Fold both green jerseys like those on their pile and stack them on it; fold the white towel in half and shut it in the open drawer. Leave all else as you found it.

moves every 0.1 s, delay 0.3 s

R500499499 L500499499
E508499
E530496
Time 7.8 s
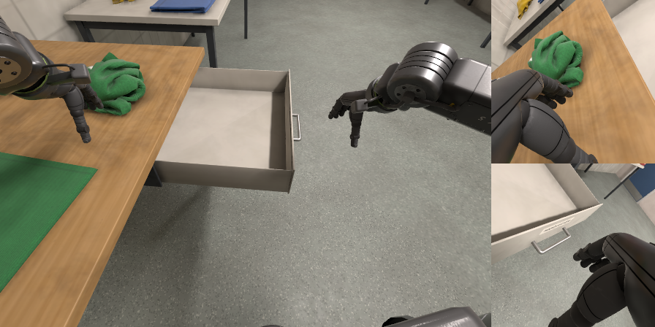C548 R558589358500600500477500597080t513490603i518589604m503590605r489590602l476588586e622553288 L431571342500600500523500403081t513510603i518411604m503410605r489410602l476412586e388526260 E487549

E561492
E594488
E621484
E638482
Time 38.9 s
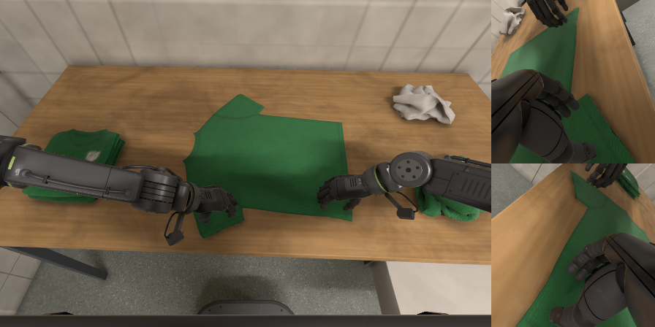C555 R560642318500600500401500513044t512511605i518568605m503568605r490568603l477570592e627567267 L487639310500600500408500462044t512488605i518432605m503432605r490432602l477430592e399561296 E500555

hold
Rt500496500i500504500m500504500r500504500l501502500 Lt501504500i500496500m500496500r500496500l500498500
L500501499
Rt500496500i500504500m500504500r500504500l500503500 Lt500504500i500496500m500495500r500495500l500496499
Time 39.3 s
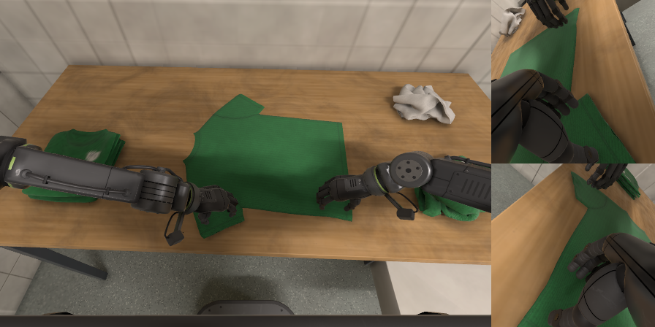C555 R560642318500600500401500513048t512509605i518570605m503570605r490570602l476572592e627567267 L487639310500600500408500462049t512492605i518430605m503430605r490430602l477428592e399561296 E500555

Rt501494500i500505500m500505500r500505500l500504499 L500501499t500505500i500495500m500494500r500494500l500495498
Rl500504499 L500501499
R499500499t500494500i500506500m500506500r500506500l500506498 L500502499t500506500i500494500m500495500r500495500l500495498
R499502499t500496500 L500505499
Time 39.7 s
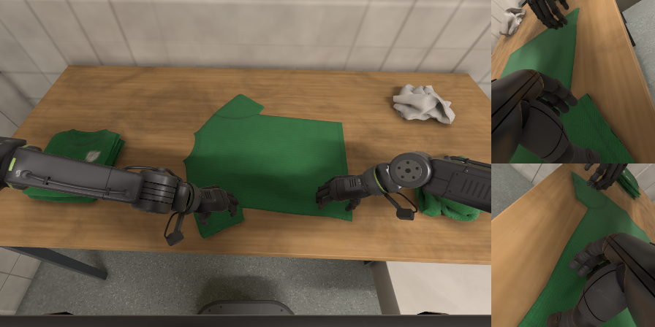C555 R560642318500600500401500513057t512504605i518575605m503575605r489575603l477576591e627567267 L487640310501600500408501462058t513496605i518425605m503425605r490424602l477424591e399561296 E500555

R499506499 L500510499r500498500
R499509499 L500512499
R499509499 L499512499
R500507499 L499509499
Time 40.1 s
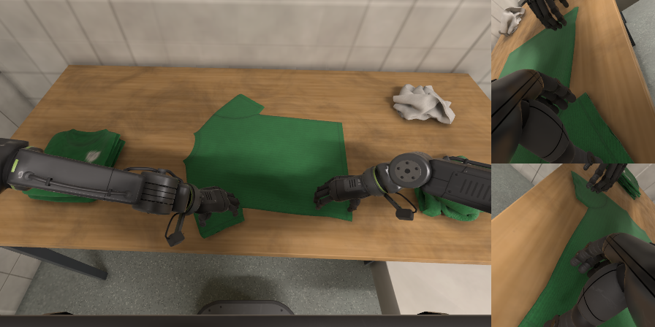C555 R560643318500600500401500513069t513498605i518580606m503580605r489581603l477580590e627567268 L487642310501600500408501462069t513502605i518420605m503420605r489420602l477419589e399563296 E500555

hold
hold
hold
hold
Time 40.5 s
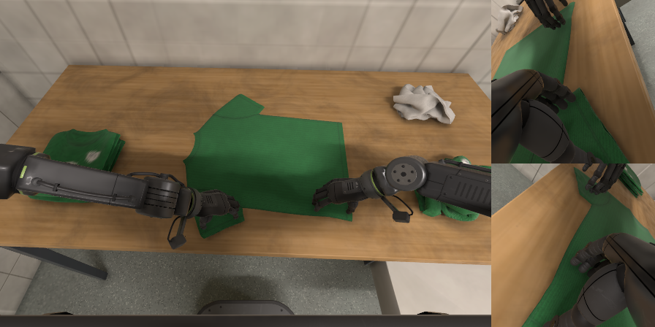C555 R560645318500600500401500513069t513498605i518580606m503580605r489581603l477580590e627568268 L487645310501600500408501462070t513502605i518420605m503420605r489419602l477419589e400565296 E500555

R499500499 L500501500
R499501499 L500502500
R499502499 L500503499
R500503499 L499503499
R500503499 L499503499
R500503499 L499503499
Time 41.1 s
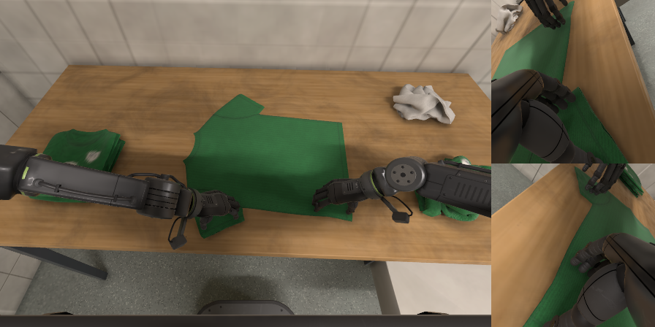C555 R560646318500600500401500513069t513498605i518580606m503580605r489581603l477580590e626568268 L487646310501600500408501462070t513502605i518420605m503420605r489419602l477419589e400566296 E500555

R499503499 L500503499
R499503499 L500503499
R499503499 L500503499
R500503499 L499504499m501499500
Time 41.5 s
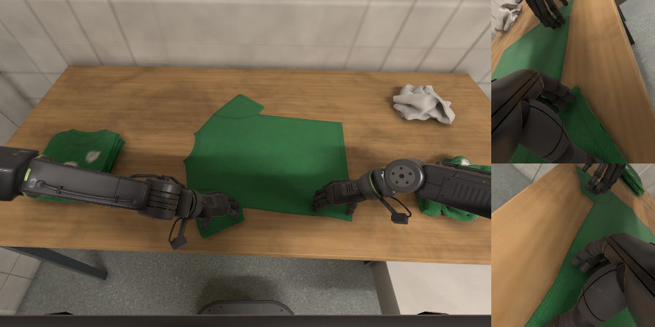C555 R560647318500600500401500513069t513498605i518580606m503580605r489581603l477580590e626569268 L487647310501600500408501462070t513502605i518420605m503420605r489419602l477419589e400567296 E500555

hold
Rm501501500
hold
hold
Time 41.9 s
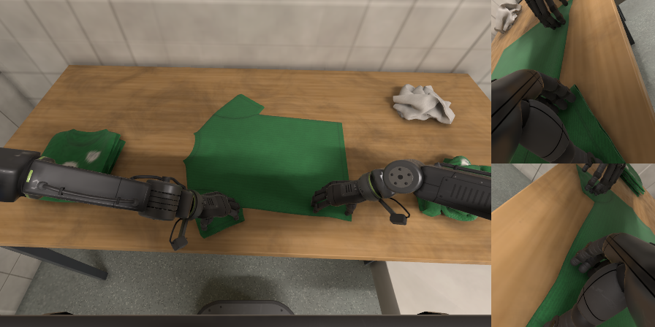C555 R560648318500600500401500513070t513498605i518580606m503580605r489581603l477580590e626569269 L487648310501600500408501462070t512502605i518420605m503420605r489419602l477419589e400567296 E500555

Rt500502500i500499500m500499500r500497500l500498501 Lt500498500i500501500m500501500r500503500l500502501
R499502500t500512501i500494501m500496501r500494500l500496502 L500502499t501489501i500506501m500504500r500506500l500505502
Rt501521500i500489501m500493500 Lt501480501i500510501m500506500
Rt501524500i500488501m500492500l500497501 Lt501478500i500511500m500507500r500504500
Rt501524498i499487500m500492500r500497500l500497501 Lt501476499i500512500m500507500r500503500l500502501
R499503499t501515498i500489499m500492500r500493500l500494501 Lt501484498i500508499m500506500r500504500l500504501
Rt501507498i500492499l500496500 Lt501490499i500504500l500503500
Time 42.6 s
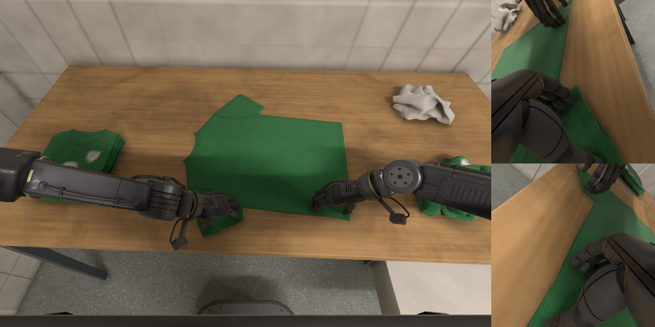C554 R560648319500600500401500513060t512504605i518577606m503578605r489576603l477577591e626569269 L487648311501600500408501462063t512498605i518424606m503422605r489424602l477423591e400567296 E500555

R499502499t500493500i500499499m500499500r500499500l500499500 Lt501503500i500498500m500500501r500500499l500501500
Rt499487501r500500499l500501500 L499502499t500510500i500497500m500501500r500501500l499500500
R499502499t499480501i500507500m500506500r500505500l500503500 Lt500516500i500493499m500497500r500497500l500499500
Rt499481500i500508500r500504500 Lt500517500i500493500m500496500
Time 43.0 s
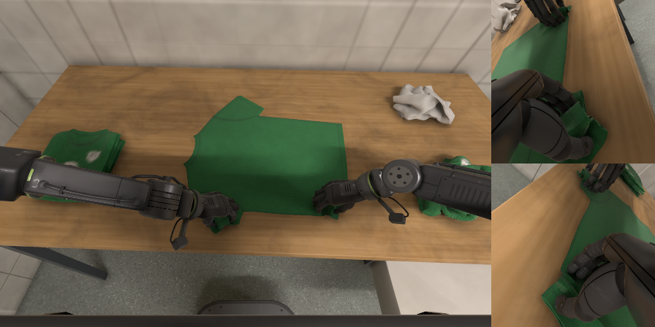C555 R559648319500600500401500513030t513525603i518567606m503569605r489569603l477571592e626570269 L487648310501600500408501462036t513479604i518433606m503429605r490428602l477427592e400567296 E500555

Rt500483500i500508500m500506501r500504500 Lt500515500i500493500
Rt500487499m500505501l500502499 Lt500512500i500495500
Ri500504500 Lt501509499m500498500
Rt500504500i500499500m500500501r500496500l500497500 Lt501498500i500499500m500500501r500503500l500501500
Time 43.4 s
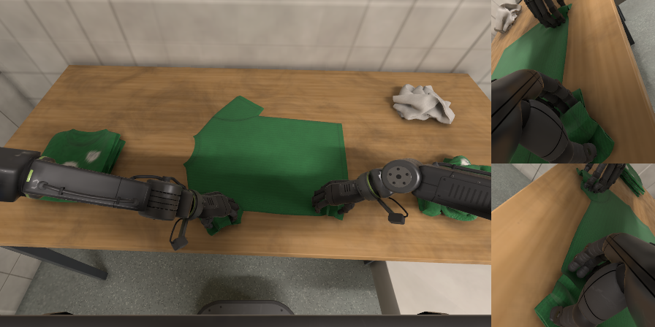C555 R559648319500600500401500513050t512510604i517572605m503572605r489573602l477574592e626570270 L487648310501600500408501462050t512490604i518428605m503427605r489427602l477426592e400567296 E500555

R499502499t501519500i500491500m500496500r500494500l500495500 Lt501484500i500507500m500503500r500505500l500502500
Rt502532498i500484500m500492500 L499503500t501470498i500513500m500507500
R498502500t503536494i500481499m500490499 Lt502463494i499518499m500510499
R498503500t502528493i500483498m500488499r500494500l500495500 L500503500t503467492i499517498m500512499r500504500l500504500
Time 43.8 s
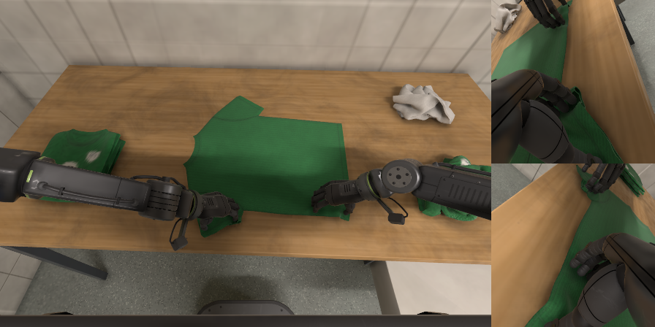C555 R559648319500600500401500513064t512498604i517577605m503574605r489574602l477575591e626570269 L487648310501600500408501462064t512501604i518423605m503426605r489426602l477426592e400567296 E500555

Rt501513496i500487497m500489499r500489500l500489500 Lt502482495i500513498m500512499r500509500l500510500
Rt500501500i500492499l500491500 L499502499t500496499l499507500
R500502499t499489504i500501500m500500501r500498500l500498501 Lt499511504i500499500m500502500r500503500l500503500
Rt498479505i500508501m500506501r500506500l500505500 Lt498523506i500492501m500495501r500496500l500496500
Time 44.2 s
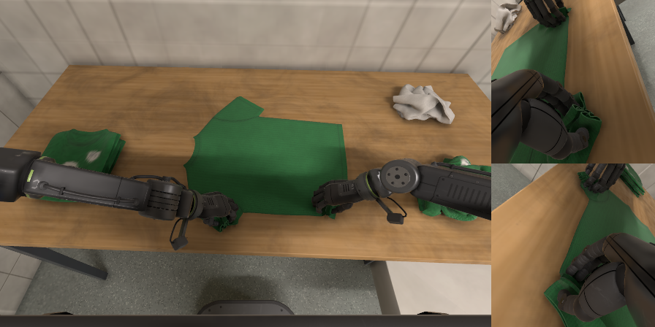C555 R558648319500600500401500513012t515537599i518559605m503563604r489566602l477568591e626570270 L487648311501600500408501462013t515463599i517440604m503435604r490432602l477430592e400567296 E500555

R500502499t498476504i500511501m500509501r500509500l501507500 Lt498526505i500489501m500493501r500494500l500495500
Rt499481502i500511501m500509501l500507500 Li501489501m500493501l500495500
Rt499485501i500508501m500507501 Lt499516501i501491501m500495501
Rt500489501i500506501m500505501 Lt500513500
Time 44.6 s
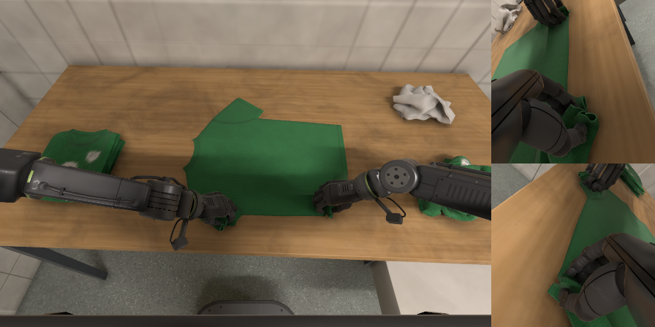C555 R558648319500600500401500513023t513525603i518561605m503562604r489563602l477565592e626570270 L487648310501600500408501462023t514474603i517440604m503437604r490435602l477434592e400567296 E500555

Rt500491500i500504500m500504501 Lt500512500
Rt500496500i500501500m500502501r500499500l500498500 Lt500507500i500501500m500500501r500501500l500501500
R499502499t501508500i500498500m500499500r500495500l500497500 Lt501493500m500501500r500503500l500504500
Rt501522497i500491499m500496499l500495500 Lt501479497i499508499m500504499
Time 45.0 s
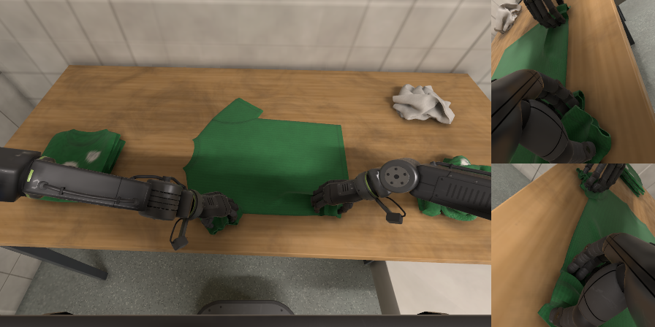C554 R558648319500600500401500513047t512509605i518569606m503568605r489568602l477570592e625570270 L487648311501600500408501462047t512490604i518430606m503431605r490432602l477430592e400567296 E500555

R499503499t503533493i500485498m500492499 Lt503467493i499514498m500507498
Rt503534490i500482497m500491499r500498500l500497500 Lt503465490i499516497m500509498r500502500
R499502499t502520494m500491499r500495500l500494500 Lt502479493i500513498m500509499r500505500l500504500
Rt500506498i500492498l500495500 L499502499t500496500i500506499m500507500r500507500l500507500
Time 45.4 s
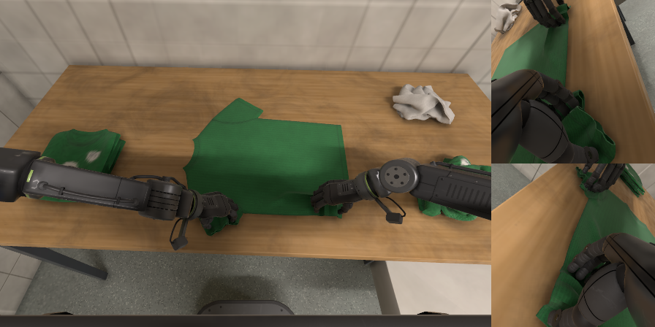C555 R558648319500600500401500513036t513518604i517566605m503567605r489564602l477567592e625570270 L487648311501600500408501462038t513483604i518433605m503433605r490435602l477434592e400567296 E500555

R499501499t499491504i500499500m500499500r500498500l500498500 L499502499t499507505i500502501r500508500l500508500
Rt498481506i500504501m500502501r500501500l500502500 L499503499t499508504r500505500l500505500
R499501499t498478506i500506502m500503502r500503500 Lt499511504i500499501m500500501r500501500l500501500
Rt499482504i500506502m500504502r500502500 Lt499516503i500496501m500498501r500496500l500496500
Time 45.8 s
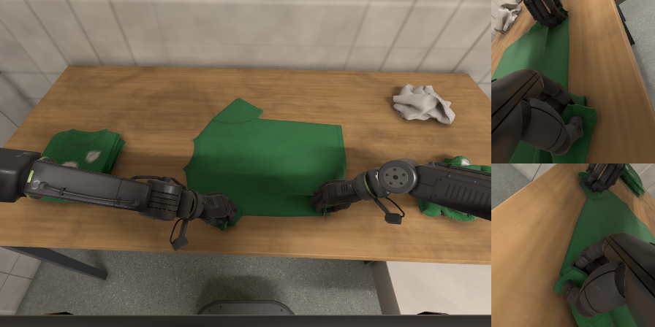C555 R557648319500600500401500513004t515540598i518556604m503558604r489559602l477561592e625570270 L487648310501600500408501462005t515460598i517443604m503441604r490440602l477439592e400568296 E500555

R499502500t499488502i500506501 Lt499516503i501494501m500497501r500495500l500495500
Rt500492501m500503501 Lt499515502m500497501
Ri500504500 Lt499513502i501494501m500497501l500498500
Rt500495500 L499503499t499512501i500495501m500497501
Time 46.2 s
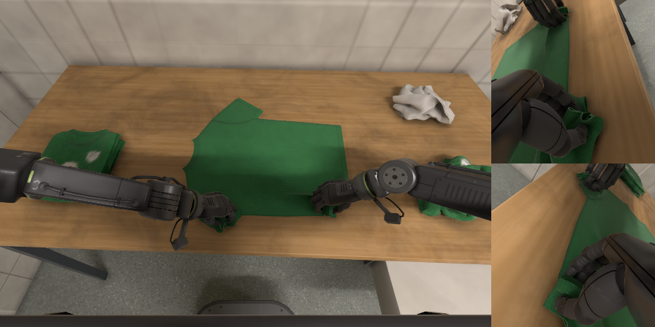C554 R557648319500600500401500513028t513520604i518560605m503561605r489562602l477563592e625570271 L487648311501600500408501462018t513473603i517443604m503441604r490441602l477440592e400568296 E500555

Li500495501
Rt500502500i500499500m500500501r500497500l500497500 Lt500500501i499500500m500500501r500504500l500504500
R499502499t501513498i500494499m500497499r500495500l500495500 Lt501490499i500504499m500502500r500506500l500505500
Rt502525494i500488498m500494499 Lt502479496i500510498m500505499l500505500
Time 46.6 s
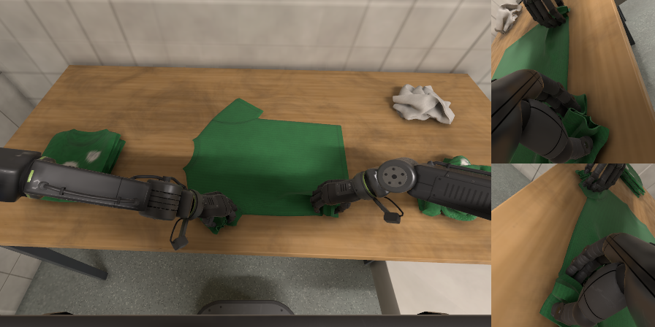C554 R557648319500600500401500513034t513516604i518563605m503561605r489562602l477563592e625570271 L487648311501600500408501462032t512483604i518439605m503438605r490438602l477437592e400567296 E500555

R499503500t503533488i499483496m500491497 L499503500t503469490i500515497m500508498
R499502500i499485496m500491498r500497500l500497500 Lt504471488i500515496m500509497
Rt501513495m500493499r500495500l500496500 Lt502482492m500508498r500503500l500503500
R499502499t500503500i500492498m500495500r500495500l500495500 Lt501494498i499508498m500505499r500504500l500504500
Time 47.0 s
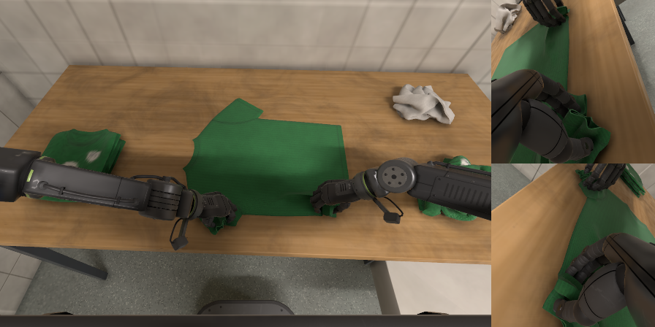C555 R557648319500600500401500513014t514531602i518557604m503558604r489557602l476559592e625570271 L487648311501600500408501462018t513472603i518444604m503440605r490443603l477442592e400567296 E500555

Rt500498502i500495499m500497500r500496500l501496500 L499502498t500500501i499505499m500503500r500504500l500504500
Rt500495503i500496500r500496500l501496500 L499503499t500504503i500504500r500503500l500503500
Rt499493503i500498500m500498500 Lt500506503i500503500m500502501r500503500l500503500
Rt499493503m500499501 Lt500507503i500501500
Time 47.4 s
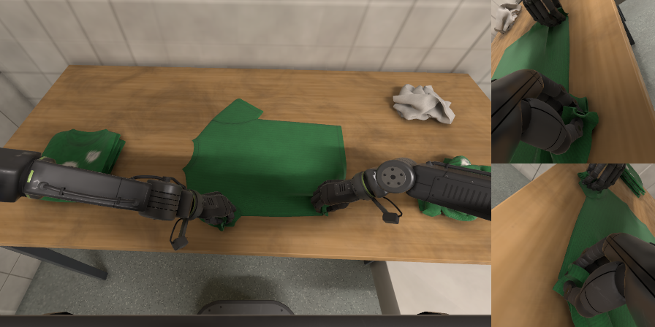C555 R556648319500600500401500513000t514541599i517553604m503554604r489553602l476555592e625570271 L487648311501600500408501462002t514460599i518447604m503445604r490446602l477444592e400567296 E500555

Rt499494502i501500500r500498500l500498500 Lr500503500l500502500
Rr500499500l500499500 Lt499504501r500501500
R500503499t500495502i500501501m500501501r500502500l500502500 Lt499505501i500499500r500499500l500498500
Rt500494502i500501501r500504500l500504500 L498503499t499507502i500499501r500497499l500497500
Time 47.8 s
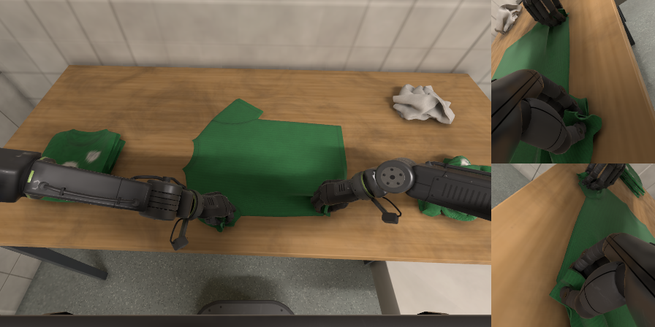C555 R556648319500600500401500513006t513534602i517552604m503553604r489550602l477551592e625571271 L487648311501600500408501462006t513465602i517448605m503445605r490449603l477448592e400568296 E500555

R499503499r500505500l500505500 Lt500507502r500496499l500496500
Rt500497501r500501500l500501500 Lt500505502i500499501m500500501r500499500l500499500
R499503499t500503499i500499500m500499500r500496500l500496500 Lt501495499i500502500m500502500r500503500l500503500
R499502499t501511496i500495498m500497499 Lt502483494i500508497m500505498
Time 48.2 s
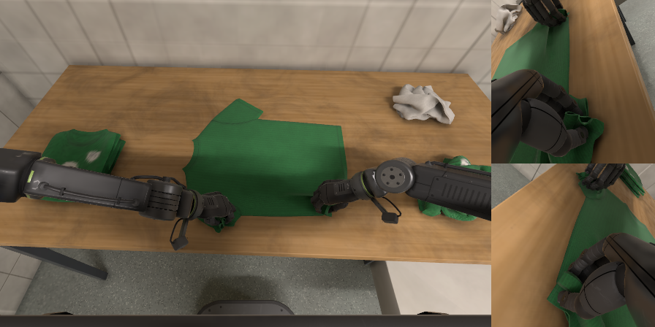C554 R556648319500600500401500513010t513530604i518552605m503553605r489552602l477554592e625571271 L487648311501600501408501462012t513470603i517447605m503445605r490448602l477446592e400568296 E500555

Rt502519492i500491497m500495498 Lt503474488i500514495m500509497
R498502500t503525488i499487495m500493497 Lt503476487i500514494r500502500l500502500
Rt503521489i499487495 Lt503480489m501508498
R498502499 Lt503479489i499514495
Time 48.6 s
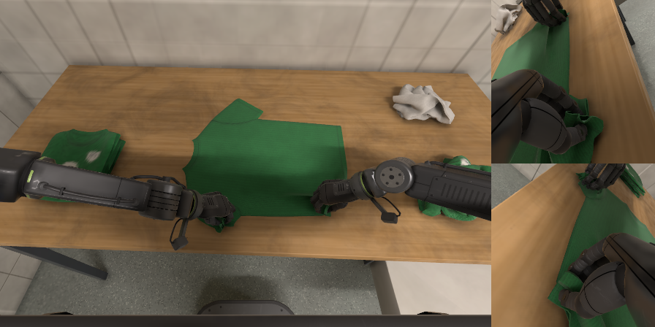C555 R555648319500600500401500513004t513534602i518551604m503552604r489549602l477550592e625571271 L487648311501600500408501462003t513464602i517449604m503446604r490450602l477448592e400567296 E500555

Rt504521489i500486495m501493498r500499500 Lm501508497r500502500l500501500
Rl500499500 Lt502479488i498515494l500502500
R498503499 Li498516494m500509497r500502500
Rt503521488i499484494m500492497r500498500l500498500 Lt503479488
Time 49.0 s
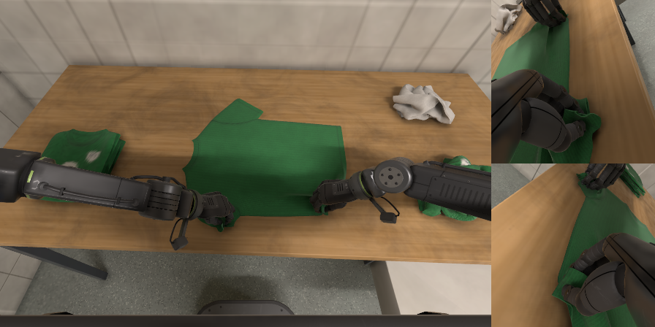C555 R555648319500600500401500513000t513538601i517551604m503551604r489548602l477550592e624571272 L487648311501600500408501462001t514462602i518449604m504448604r489451602l477450592e400568296 E500555

R499503499
Lt503478488r500501500
R500502499t503522488 Ll500501500
Rm501492497
R500503499
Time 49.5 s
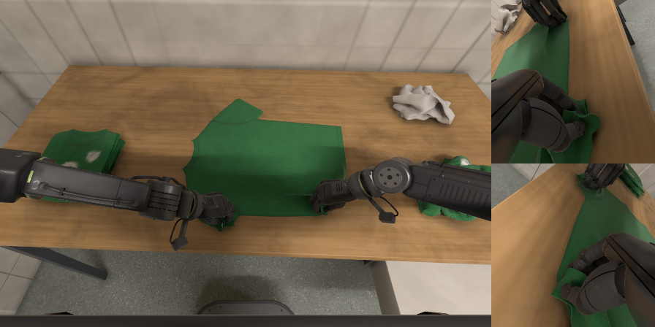C555 R555648319500600500401500513000t513538602i519551605m503551604r489546603l477548592e624571272 L487648311501600500408501462001t513462602i516449605m504449605r489453602l476452592e400568296 E500555

hold
Rm500491497
R500502499
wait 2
R500501499l500499500 L499499500499500501500
R500499499i497484494 L499495500
R500496500499500500500t503522487 L499489502499501501500i501517493
R500492500r500499500 L500483502498501501500r500501500
R501489500498500500500t504523487i499483493m501491496 L501478504498501501500
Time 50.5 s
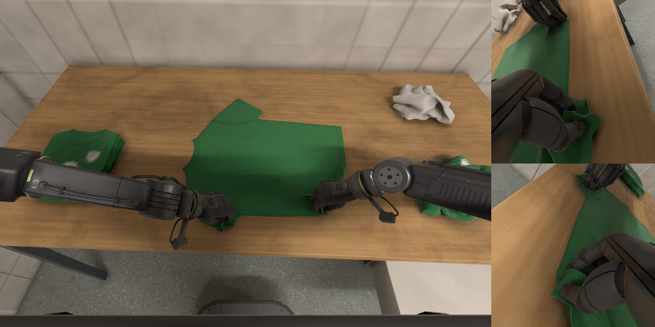C555 R555648319500600500401500513000t513538602i519551605m503550605r489546603l477547592e624571272 L487647311501600500408501462001t513462602i516449605m504449605r489453602l476452592e400567296 E500555

R501488500 L501477505498501501500t502477487m500509496
R501489500498500500500 L501477507498501501500t502477487
R501489501497500500500 L501478508498501501500
R501490501r500499499 L501480509497501500500
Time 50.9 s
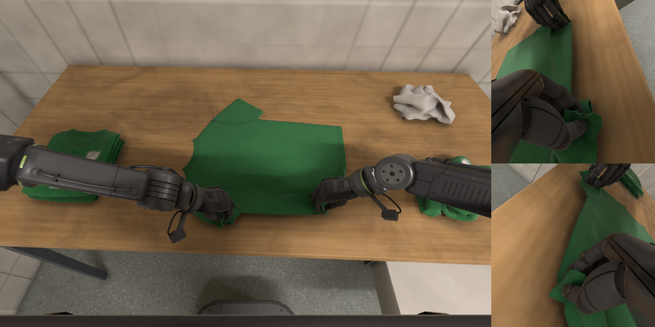C555 R555645319500600498401500513000t513539602i519551605m504550605r489546603l477547592e625570271 L487641312500600497407499463001t515462602i520449605m503449605r489454603l476453592e401560298 E500555

R501490502497500500500l500499500 L501482510497501500500e505481504
R501491502497500500500e499499503 L502482512497502500500e504486503
R501491504497500500500e498498505 L502482514498502500500e504489501
R502491505497500500500 L503483516498503500500e505492503
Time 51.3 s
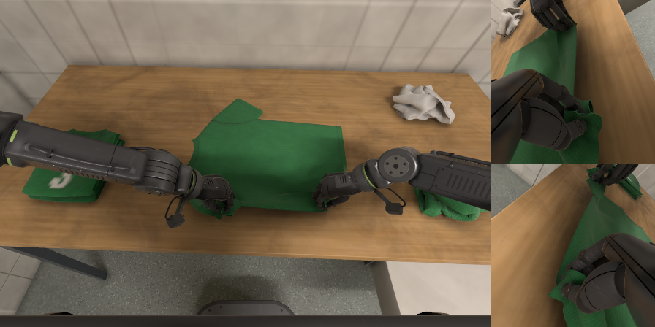C555 R555641320500600495401500513000t513539602i519551605m504550605r489545602l477547592e625569271 L488634315499600494407497464001t515462602i520449605m503449605r489454603l476453592e403551300 E500555

R502491507497500500500 L503483518498503500500e505495503
R502492508496500500500 L503484520498503500500e506494504
R502492509496500500500 L503485521497503500500e505496504
R502493510496500500500 L503487522497503500500l500501500e507498505
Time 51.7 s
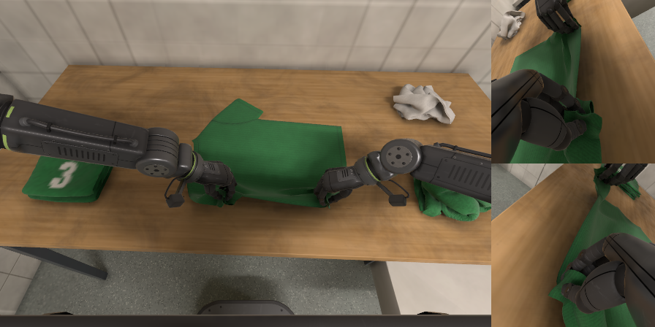C555 R556638321500600491401501513000t513539602i519551605m504550605r489545602l477546592e625568273 L489628321499600491406496468001t515462602i520449605m503449605r489454603l476453592e404548300 E500555

R503494511497500500500 L503489522497503499500e508502506
R503495511497500500500 L504491522498504499500e508505506
R503496510496500500500 L504493522498504499500
R503498510496500499500 L503497521498503499500
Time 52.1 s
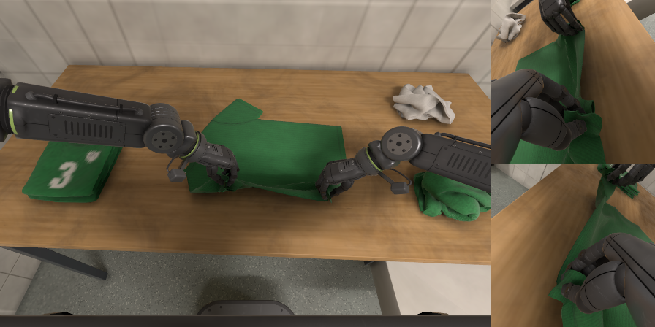C555 R557636325499599486401501513000t513539602i519551605m504550605r489545602l477546592e623568275 L490623328498599488404495471001t515462602i520449605m503449605r489454603l476453592e406547302 E500555

R502499511496500499500 L502498522497503499500
R502500511496500500500 L502502522497503500500
R502501511496500500500 L503503523497503500500
R502501512496500500500 L503505523497503500500
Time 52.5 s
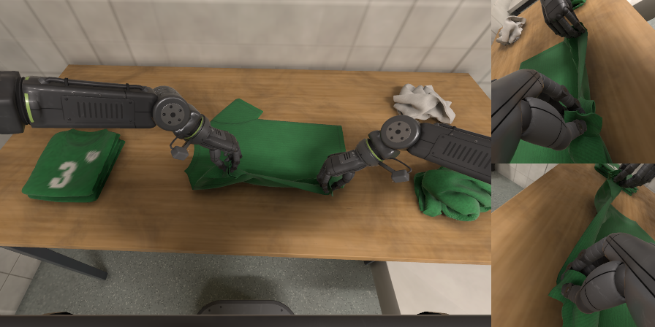C555 R558635329500598481401502513000t513539602i519551605m504550605r489545602l477546592e621568279 L491621336499599485403495476001t515462602i520449605m503449605r489454603l476453592e409550304 E500555

R503501512496500500500 L503506523497503499500
R502501512496500500500 L503507523497503499500
R502502512496500500500 L503508523498503499500
R502502512496500499500 L503509522498503499500
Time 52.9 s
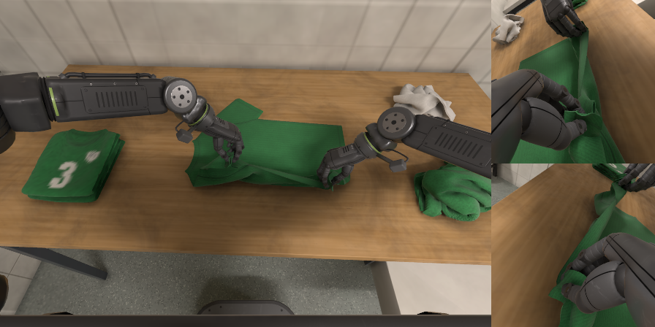C555 R559635332499597477401502512000t513539602i519551605m504550605r489545602l477546592e619569282 L492622343498598481402494479001t515462602i520449605m503449605r489454603l476453592e413554306 E500555

R502502511496500500500 L502510521498503500500e523512508
R502502510496500500500 L502510520497503500500e526511508
R502503509496500500500 L502510518
R502504509496500500500 L502511517498502499500
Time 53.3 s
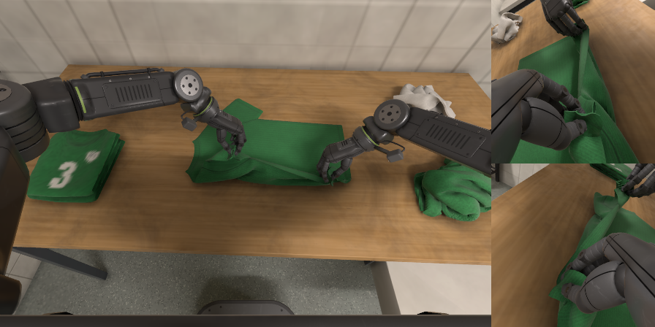C555 R560636337499596471401503512000t513539602i519551605m504550605r489545602l477546592e615571287 L493626352499597477401495484001t515462602i520449605m503449605r489454603l476453592e421561310 E500555

R502505508496500499500 L502513516498503499500
R502506508496500499500 L502515516498503499500
R502507508497500500500 L502517515498503500500
R502508507497500500500 L502518515498503500500
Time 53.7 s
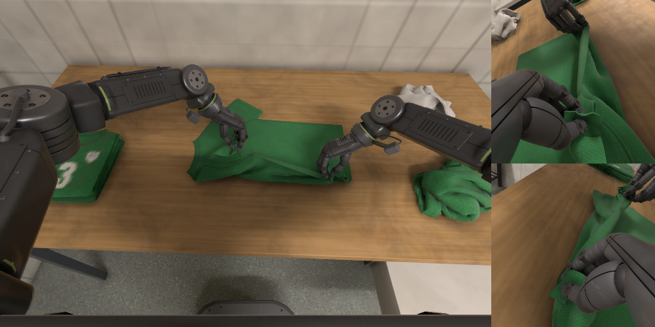C555 R560638341499594466401503512000t513539602i519551605m504550605r489545602l477546592e611573290 L494630359499596473401495487001t515462602i520449605m503449605r489454603l476453592e430565312 E500555

R502509507496500500500 L501519514r500501500
R501509506496500499500 L501518511499502500500
R501508505497500500500e485502511 L500515507499502500500
Re490499509 L500508502e550509494
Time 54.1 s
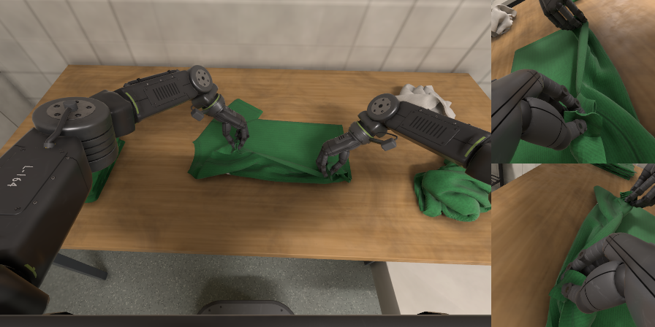C555 R561641343499592461401504512000t513539602i519551605m504550605r489545602l477546592e607575294 L495637365499595470400496491001t515462602i520449605m503449605r489454603l476453592e444572314 E500555

Le526503495
R500500499500500499500
R499499499
R499499499
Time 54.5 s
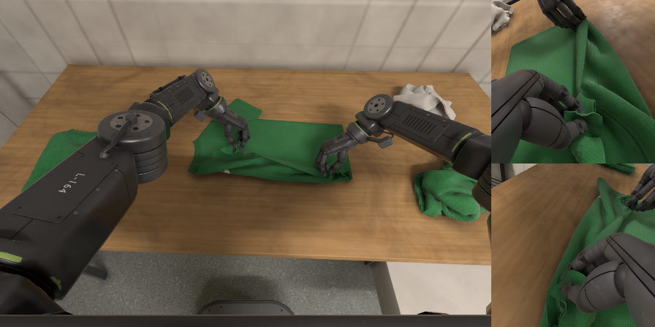C555 R561643345499591459401504512000t513539602i519551605m504550605r489545602l477546592e603576296 L495641367499595469400496493000t515462602i520449605m503449605r489455603l476453592e459576312 E500555

hold
hold
hold
R499499498502502501500 L498498497501498498500e475499503
R500498497503505503500 L497496494502496496500e449496504
